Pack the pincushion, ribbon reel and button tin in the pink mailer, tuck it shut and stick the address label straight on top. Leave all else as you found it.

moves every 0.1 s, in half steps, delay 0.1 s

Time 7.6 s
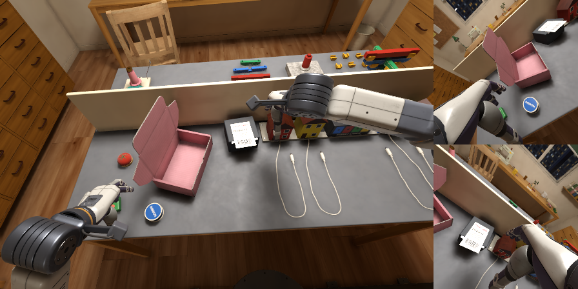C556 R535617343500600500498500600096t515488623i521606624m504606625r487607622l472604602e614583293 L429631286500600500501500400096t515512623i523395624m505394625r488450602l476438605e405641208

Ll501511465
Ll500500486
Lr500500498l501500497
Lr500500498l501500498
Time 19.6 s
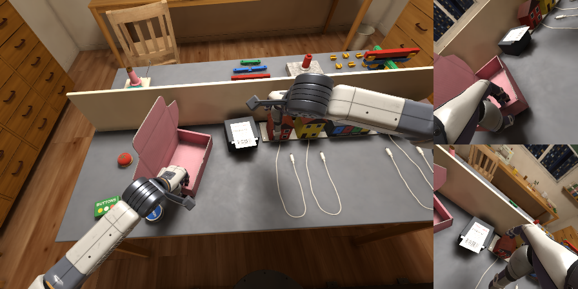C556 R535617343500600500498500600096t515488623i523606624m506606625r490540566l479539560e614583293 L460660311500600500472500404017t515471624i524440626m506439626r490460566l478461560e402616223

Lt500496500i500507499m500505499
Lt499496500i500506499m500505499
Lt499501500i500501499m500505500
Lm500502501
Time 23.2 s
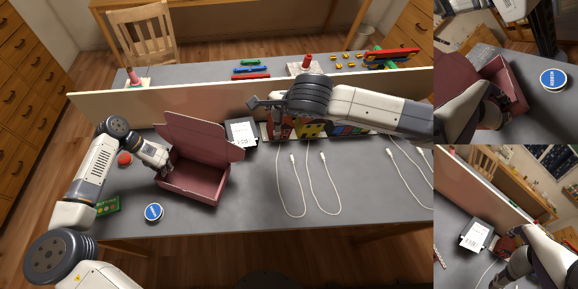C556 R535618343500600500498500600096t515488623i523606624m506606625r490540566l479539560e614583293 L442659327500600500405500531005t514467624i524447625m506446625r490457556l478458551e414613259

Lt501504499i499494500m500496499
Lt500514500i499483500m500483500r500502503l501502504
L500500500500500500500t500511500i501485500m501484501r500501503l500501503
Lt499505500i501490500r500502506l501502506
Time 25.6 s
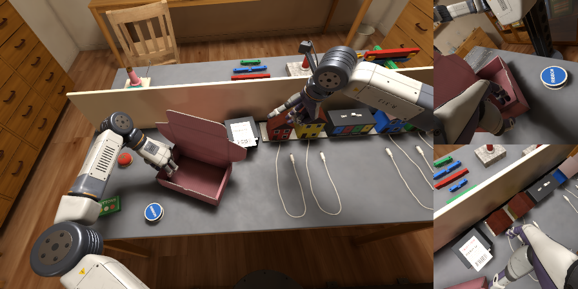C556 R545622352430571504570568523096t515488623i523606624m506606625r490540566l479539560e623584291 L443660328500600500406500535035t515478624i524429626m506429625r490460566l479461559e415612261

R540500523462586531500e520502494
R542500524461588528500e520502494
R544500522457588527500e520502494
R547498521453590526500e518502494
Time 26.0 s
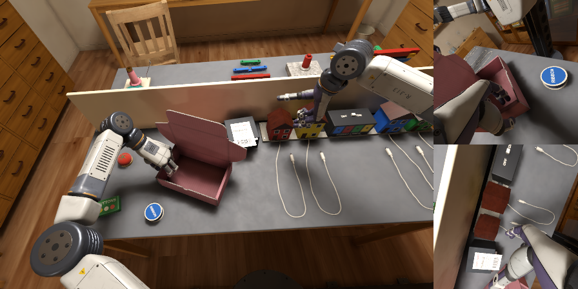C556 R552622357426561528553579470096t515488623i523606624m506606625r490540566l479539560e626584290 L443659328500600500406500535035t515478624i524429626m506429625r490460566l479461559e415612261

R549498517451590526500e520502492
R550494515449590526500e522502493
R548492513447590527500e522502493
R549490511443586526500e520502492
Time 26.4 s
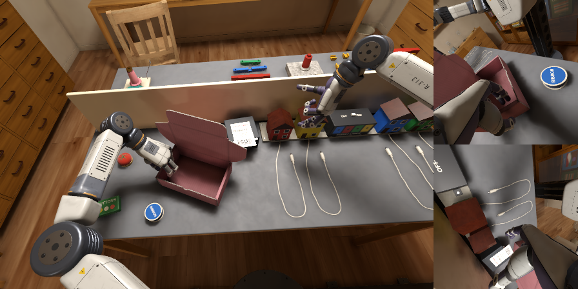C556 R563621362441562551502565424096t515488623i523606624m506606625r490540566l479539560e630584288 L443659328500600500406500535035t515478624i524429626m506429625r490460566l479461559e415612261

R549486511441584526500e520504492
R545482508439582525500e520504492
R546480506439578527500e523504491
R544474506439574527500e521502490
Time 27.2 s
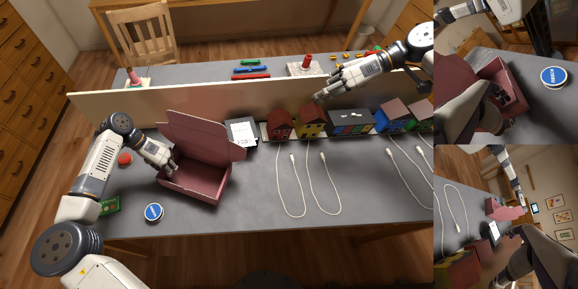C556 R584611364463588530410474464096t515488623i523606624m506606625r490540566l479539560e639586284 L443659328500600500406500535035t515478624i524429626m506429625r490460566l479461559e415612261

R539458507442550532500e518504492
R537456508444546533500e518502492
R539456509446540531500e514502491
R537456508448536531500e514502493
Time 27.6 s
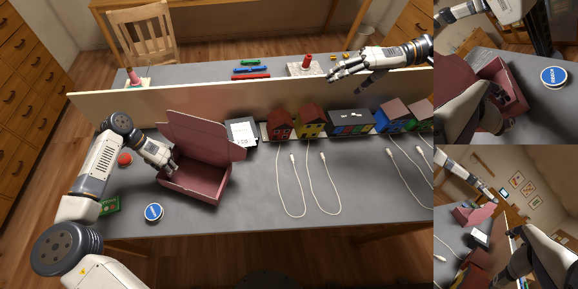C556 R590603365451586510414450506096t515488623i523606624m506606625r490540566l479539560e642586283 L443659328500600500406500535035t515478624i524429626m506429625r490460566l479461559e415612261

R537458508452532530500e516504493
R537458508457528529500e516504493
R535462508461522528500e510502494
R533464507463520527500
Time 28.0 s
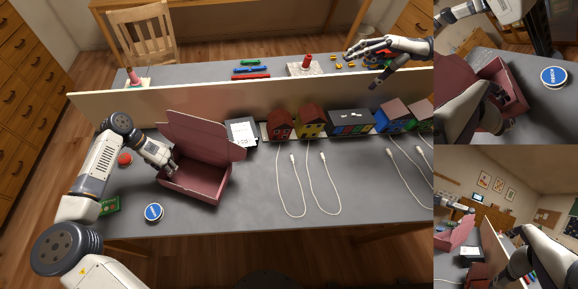C556 R598594366433574496431441542096t515488623i523606624m506606625r490540566l479539560e645587281 L443659328500600500406500535035t515478624i524429626m506429625r490460566l479461559e415612261

R529466507468516524500
R527470506473514521500
R523476505478510518500
R520480504482508515500
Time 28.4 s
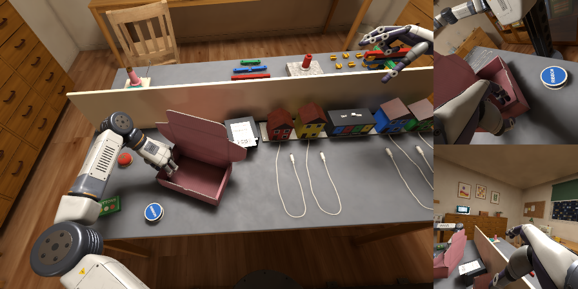C556 R603586367421560489447442562096t515488623i523606624m506606625r490540566l479539560e647587280 L443659328500600500406500535035t515478624i524429626m506429625r490460566l479461559e415612261

R516484503485506511500
R512488501490506508500
R506494499495504505500
hold
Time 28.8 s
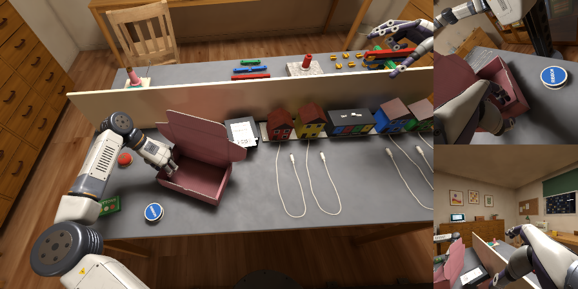C556 R606583367416553488455444570096t515488623i523606624m506606625r490540566l479539560e648588280 L443659328500600500406500535035t515478624i524429626m506429625r490460566l479461559e415612261

hold
R500500502
hold
Rt500504501i500494501m500495500 L500498500
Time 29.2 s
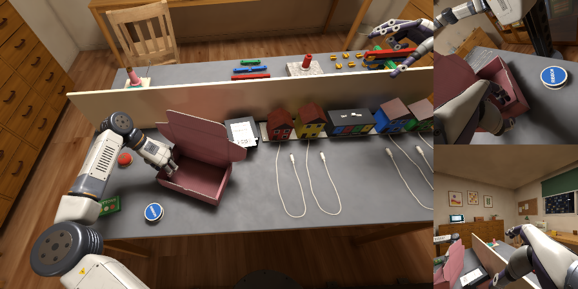C556 R606583367416552488455444570096t515488623i523606624m506606625r490540566l479539560e648588279 L443659328500600500406500535035t515478624i524429626m506429625r490460566l479461559e415612261

R500504498t500512501i500485501m500488500 L500482500
R501510496500504502500i501486501m500488500 L500462500t500505500i500495500m500495500
R501514496502506502500t500513500i501489500m500488500 L505456495503502503500t500517500i500483500m500483500
R503516495502506502500t500512500i500489500m500488500 L515460489505506503500t500518500i500482500m500482500
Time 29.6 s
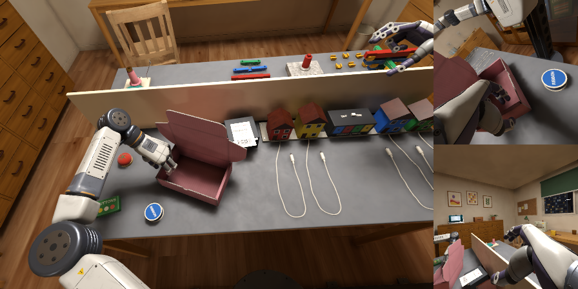C556 R606585367415551490457444571075t515501624i524590626m506593625r490540566l479539560e651588277 L443653328499600501407499536047t515484624i524423626m506422625r490460566l479461559e415611261

R501516494502506502500t500513500i500489500m500488500 L531470478505512503500
R499518496502508502500t500513500i500489500m500488500 L550478468503516503500
R499522496502508500500t500505500i500495500m500495500 L569482456503518503500e491488484
R501524494502508500500t500503500i500496500m500495500 L581484448502520502500e494488488
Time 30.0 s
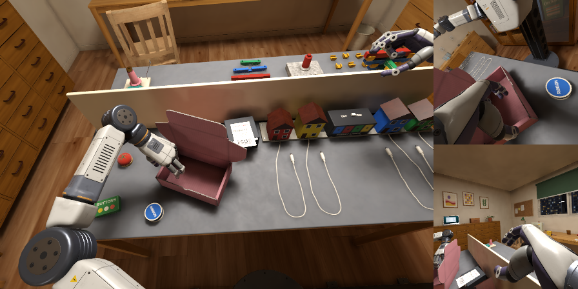C556 R606589366414551494462442572047t515515624i524577626m506579625r490540566l479539560e656589273 L453648322497600505411495545072t515497624i524410626m506410625r490460566l479461559e413609258

R501522494t500503500m500496500 L588486444500522500500e497492493
R501522496500502498500t500502500i500497500m500498500 L591490442498522500500e502492500
R500522502498498498500t501515498i499492499m500493498r500500498l500500498 L589492442496520499500
R500522502498496500500t500501500i500501500m500499500r500500499l501500500 L588494444496520499500
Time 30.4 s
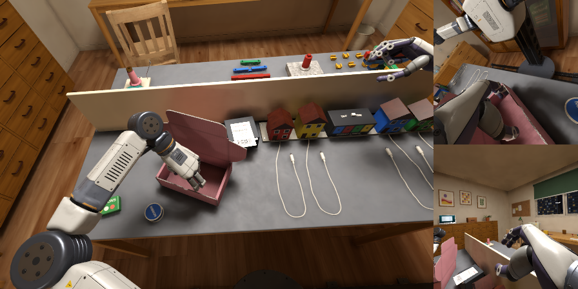C556 R607593365414551497463442573042t515517624i524574626m506576625r490540566l479539559e659590270 L469646311497600505418495557072t515497624i524410626m506410625r490460566l479461559e413607257

R499522504498494500500i500503500l500500501 L590494444497520497500
R501520506500492500500m500503501r500500501 L590494444497520497500
R499518506500492500500i500501500 L588494444495522497500e522488531
R499516506498492500500 L588496444497522497500
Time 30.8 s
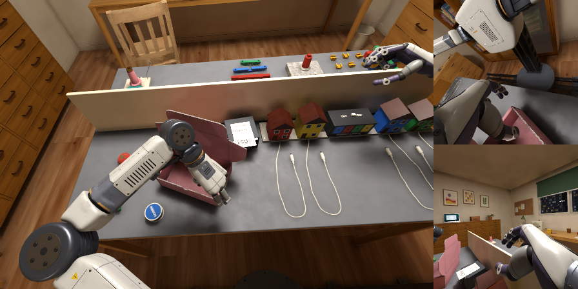C556 R607597366414551492459443571042t515518624i524575626m506575625r490540566l478539560e656593274 L490644297498600502429497570072t515497624i524410626m506410625r490460566l479461559e417605263

R499512504498494498500 L581496448496520499500
R501510504498496498500 L572496454496518499500
R499510504498496500500 L554494467497516497500
R499508504 L538496476498512498500
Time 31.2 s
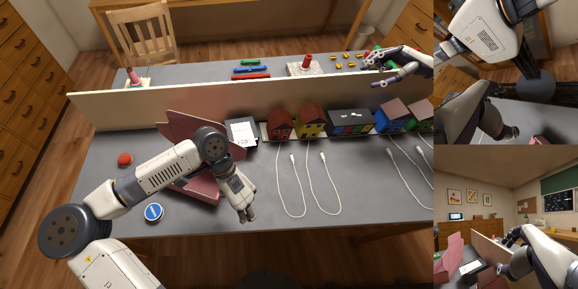C556 R607600367415552488456444570042t515518624i524575626m506575625r490540566l478539560e654594277 L504644288499600501438499579072t515497624i524410626m506410625r490460566l479461559e422604269

R500504502500498500500 L521498488498506498500e512492511
L507500495
hold
hold
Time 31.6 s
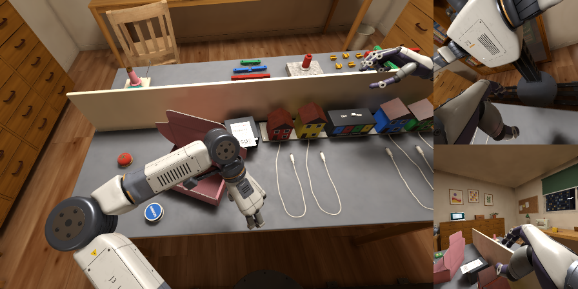C556 R607600367415552487455444570042t515518624i524575626m506575625r490540566l478539560e653595278 L508643286500600500442500581072t515497624i524410626m506410625r490460566l479461559e425603272

hold
B500503499
B500509497
B500517494
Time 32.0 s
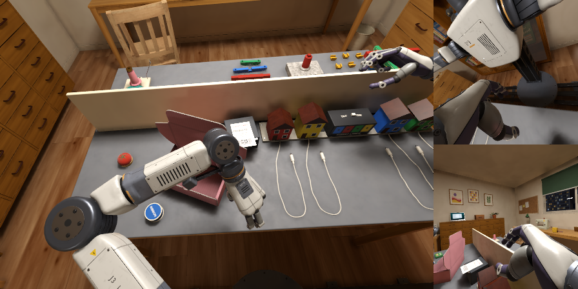C556 R606601367415552487455444570042t515518624i524575626m506575625r490540566l478539560e653595278 L507643286500600500442500581072t515497624i524410626m506410625r490460566l479461559e425603272

B500524492
B499531490
B499538488
B499544486
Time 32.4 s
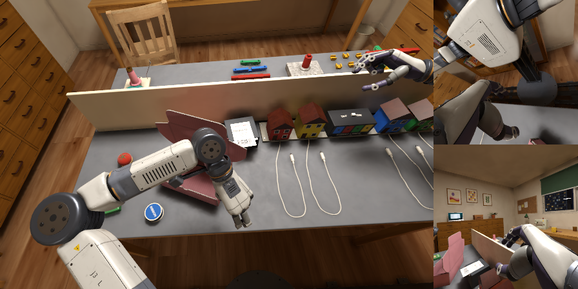C556 R599601365415552489457444571042t515518624i524575626m506575625r490540566l478539560e645595275 L498643286500600500444500583072t515497624i524410626m506410625r490460566l479461559e417603274

B498549484
B498554482
B497558481
B495563479
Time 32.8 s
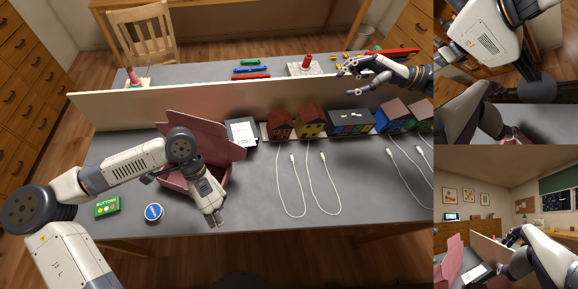C556 R586600361415552493461444573042t515518624i524575626m506575625r490540566l478539560e628595269 L481643288500600500448500585072t515497624i524410626m506410625r490460566l479461559e400603279

B494566478
B493568478
B491570477
B490571476
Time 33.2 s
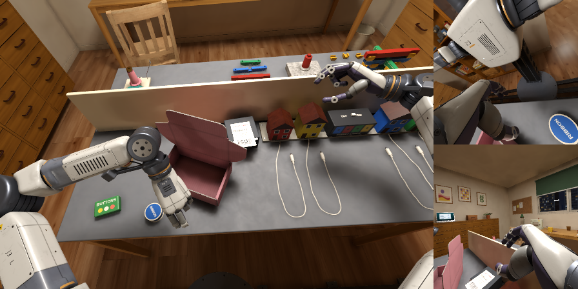C556 R567600355414552499466444576042t515518624i524575626m506575625r490540566l478539560e604595261 L457643289500600500454500589072t515497624i524410626m506410625r490460566l479461559e377603286

B489572476
B487571477
B486570477
B486566478
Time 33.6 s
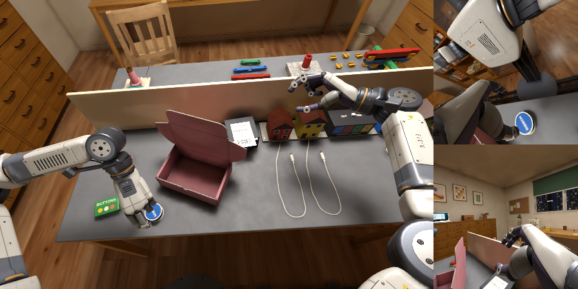C556 R544600347415552506472444578042t515518624i524575626m506575625r490540566l478539560e570595250 L429643289500600500461500592072t515497624i524410626m506410625r490460566l479461559e346603294

B485564478
B485561479
B485557481
B485551483
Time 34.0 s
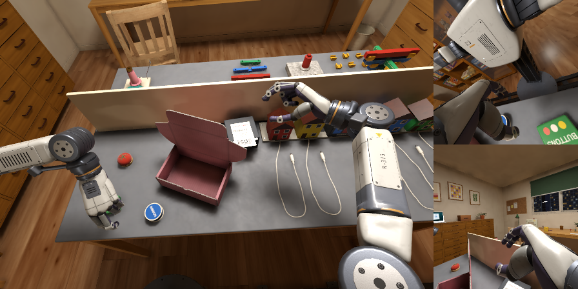C556 R526600340415552511477444580042t515518624i524575626m506575625r490540566l478539560e546595241 L408643290500600500467500594072t515497624i524410626m506410625r490460566l479461559e325603300

B486546484
B487541486
B489534488
B491528490
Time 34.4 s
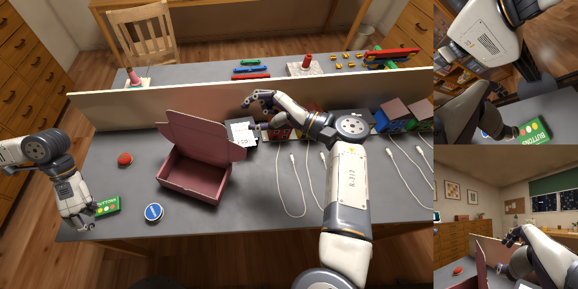C556 R514600335416552515480444581042t515518624i524575626m506575625r490540566l478539560e532595236 L394643289500600500471500596072t515497624i524410626m506410625r490460566l479461559e313603302

B492521492
B494515495
B497509497
hold
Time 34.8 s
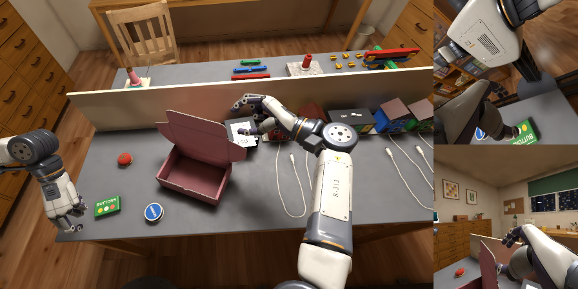C556 R508600332416552516481444581042t515518624i524575626m506575625r490540566l478539560e522595232 L387643289500600500473500596072t515497624i524410626m506410625r490460566l479461559e305603305

hold
hold
hold
hold
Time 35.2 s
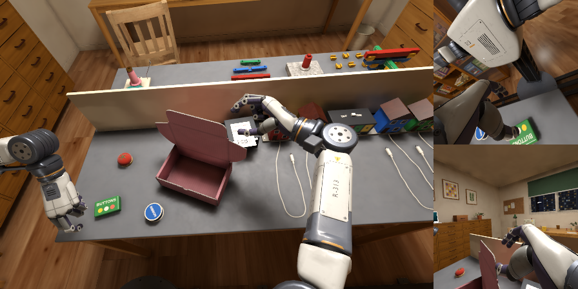C556 R509601332416552516482444581042t515518624i524575626m506575625r490540566l478539560e522595232 L388643289500600500473500596072t515497624i524410626m506410625r490460566l479461559e305603305

hold
hold
hold
L509502514502498500500
L516506530504496501500
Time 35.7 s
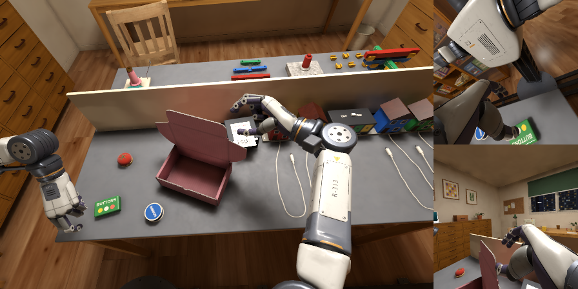C556 R508600332416552516482444581042t515518624i524575626m506575625r490540566l478539560e522595232 L387643289500600500473500596072t515497624i524410626m506410625r490460566l479461559e305603305

L525512544502494500500
L528518551500494500500
L523522544500500500500
L515526532498506500500e526506512
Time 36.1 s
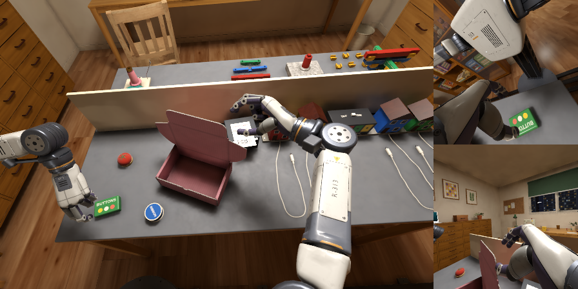C556 R508600332416552516482444581042t515518624i524575626m506575625r490540566l478539560e522595232 L392646298500600501469499595072t515497624i524410626m506410625r490460566l479461559e310604307

L509528516498508500500
L503528505
L500518500
L500508500
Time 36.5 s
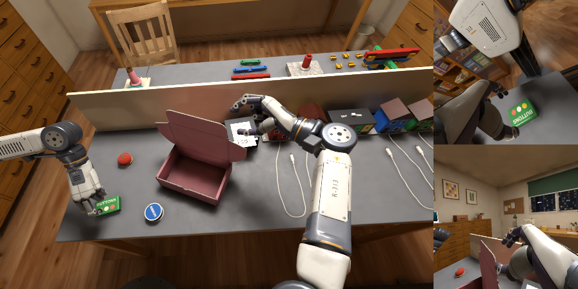C556 R508600332416552516481444581042t515518624i524575626m506575625r490540566l478539560e522595232 L394651302499600500473500596072t515497624i524410626m506410625r490460566l479461559e313606309

hold
hold
hold
L498516500
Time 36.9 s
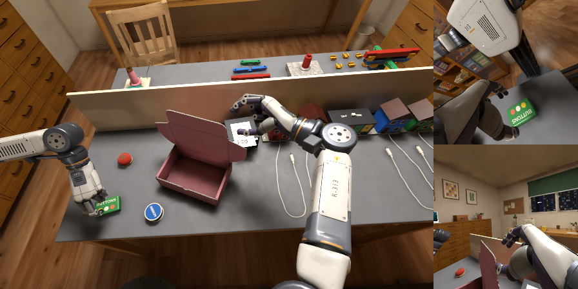C556 R508600332416552516482444581042t515518624i524575626m506575625r490540566l478539560e522595232 L394652302500600500473500596072t515497624i524410626m506410625r490460566l479461559e313607309

L498534500
L498544500
L500546498
L500546498e500518502
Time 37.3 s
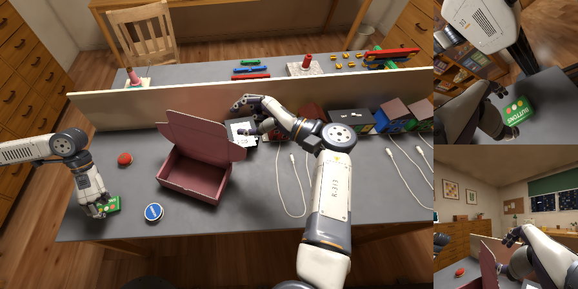C556 R508600332416552516482444581042t515518624i524575626m506575625r490540566l478539560e522595232 L394659302500600500473500596072t515497624i524410626m506410625r490460566l479461559e313609309

L500544498t500493500i500504500m500505500e498512500
L498540500
L498534500t500494500i500504500m500505500
L500518500t500495500i500504500m500505500
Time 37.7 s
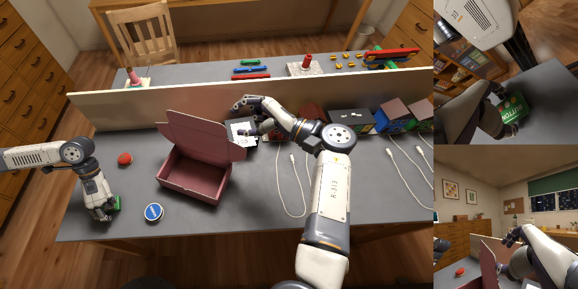C556 R508601332416552516482444581042t515518624i524575626m506575625r490540566l478539560e521596233 L394668302499600500473500596063t515491624i524414626m506414625r490460566l479461559e313613309

Lt500495500i500504500m500505500
Li500505500m500505500
Lt500496500i500505500m500505500
Lt500501500i500505500m500501500
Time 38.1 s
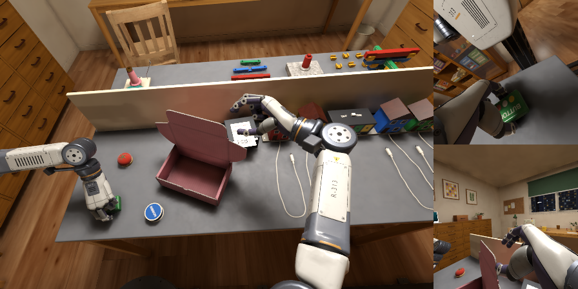C556 R508600332416552516481444581042t515518624i524575626m506575625r490540566l478539560e521596233 L394670301500600500473500596054t515487624i524419626m506419625r490460566l479461559e313614309

Lt500499500i499500500
Lt501491499i499503499m500504499r500500498l500500499
L500502500t501481498i499507499m500508498r500500497l500500497
Lt501477497i499510499m500511498r500500497
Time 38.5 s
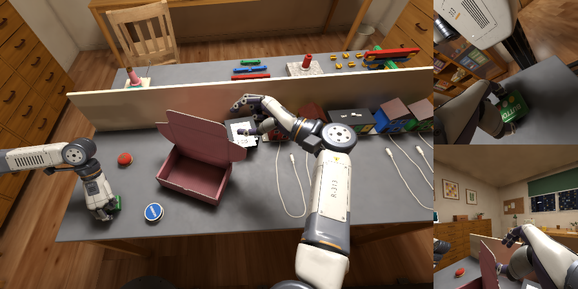C556 R508600332416552516482444581042t515518624i524575626m506575625r490540566l478539560e521596233 L394670301500600500473500596052t515486624i523420625m506420625r490460565l479461559e313614309

Lr500500497l501500497
Re502492498 L500498500t501478496i500512498m500512497r500500497
L500484500r500500497l501499498
L502468500i499512499r500500497l500500498
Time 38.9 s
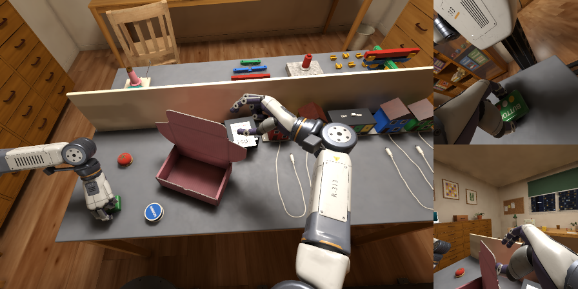C556 R508600332416552516482444581042t515518624i524575626m506575625r490540566l478539560e521596233 L394669302500600500473500596050t515485624i524421625m507421625r490460562l479460555e313614309

L511464505500494500500
L528466510500486498500i499511499r500499497l500500498
L549466517498478498500
L569464523498474498500e542482513
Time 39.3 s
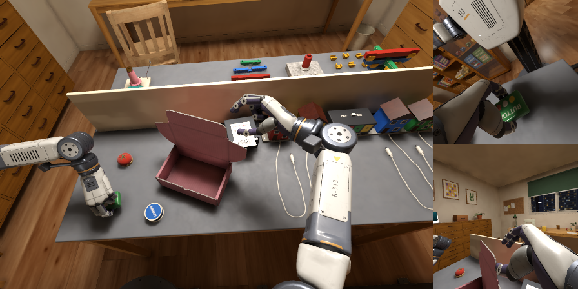C556 R508600332416552516482444581042t515518624i524575626m506575625r490540566l478539560e522595232 L398662303500600500467500594050t515485624i524421626m507421625r490460558l479460553e314611310

L584460527500470498500r500499499l500499499e556474515
L594458529500468498500e564474514
L595462532500466498500e565476510
L597464534500466498500r499499499l500499499
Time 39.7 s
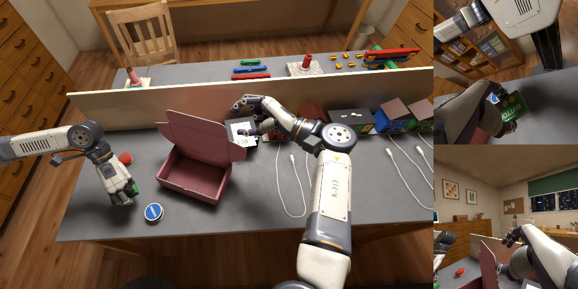C556 R508600332416552516482444581042t515518624i524575626m506575625r490540566l478539560e522595232 L416654308501600499447501585050t515485624i524421626m507421625r490459557l478459552e325607312

L599468534500466500500
L601470535500464500500
L603480535498464500500r500498499e580480499
L603490535498464500500
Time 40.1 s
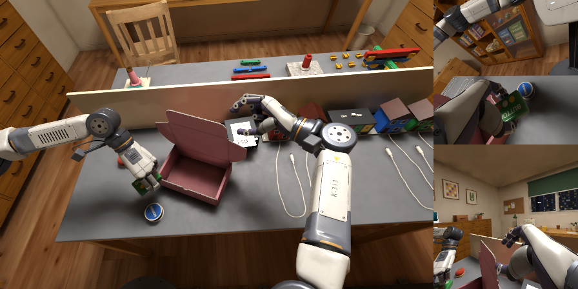C556 R508600332416552516481444581042t515518624i524575626m506575625r490540566l478539560e522595232 L437648315501600499427501569050t515485624i524421626m507421625r490458556l478458551e341603314

L603502535500466502500
L601512533500466502500
L593518531502470500500
L582520527504474501500e576506482
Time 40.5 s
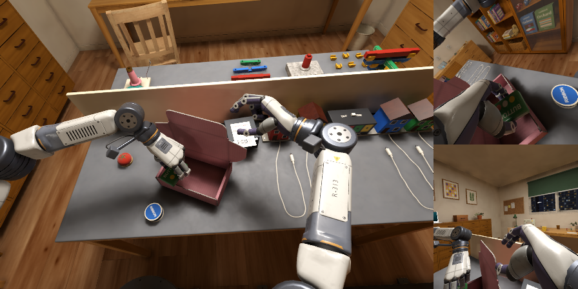C556 R508601332416552516482444581042t515518624i524575626m506575625r490540566l478539560e522595232 L458648322500600498413501549050t515485624i524421626m507421625r490457556l478458551e360601312

L560518517504480501500e557500484
L541514511504486499500e538498488
L521508507
L509504506
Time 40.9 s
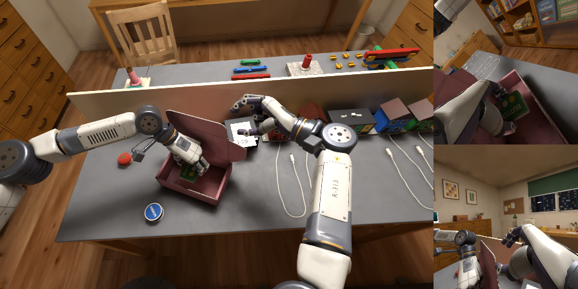C556 R508601332416552516482444581042t515518624i524575626m506575625r490540566l478539560e522595232 L470652325500600500407500537050t515485624i524421626m507421625r490457556l478458551e373602308

hold
hold
L498500500500498500500
hold
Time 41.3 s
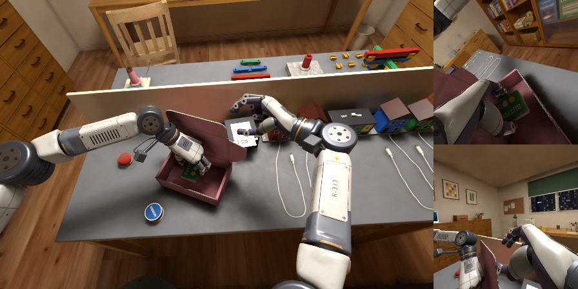C556 R508600332416552516482444581042t515518624i524575626m506575625r490540566l478539560e522595232 L471652326500600500407500537050t515485624i524421626m507421625r490457556l478458551e374603308

L500498500500500500500
hold
hold
L500518500
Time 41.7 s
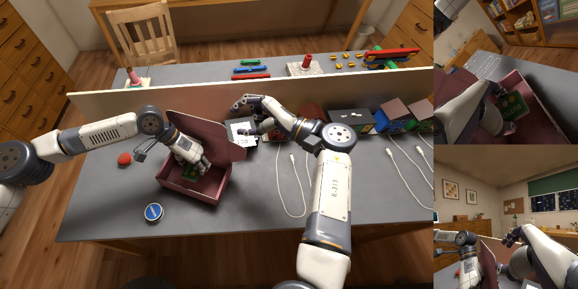C556 R508600332416552516482444581042t515518624i524575626m506575625r490540566l478539560e522595232 L471652326500600500407500537050t515485624i524421626m507421625r490457556l478458551e374602308

L500534500
L500544500
L502544500
L502544500500498500500
